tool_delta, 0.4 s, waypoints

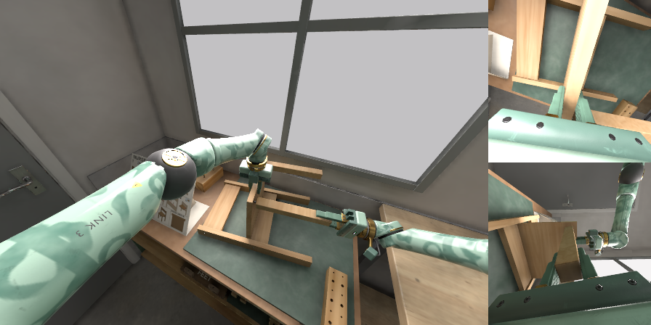R 250 473 333, -95 0 30, -6 -98 -20, 32. L 43 464 451, 0 100 2, 96 0 -29, 20. Base. Head 3 36. Camera 735, 0 59 81, 100 0 0

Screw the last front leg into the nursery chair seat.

R500500500500502584540 L500500501500500500480 B500500500
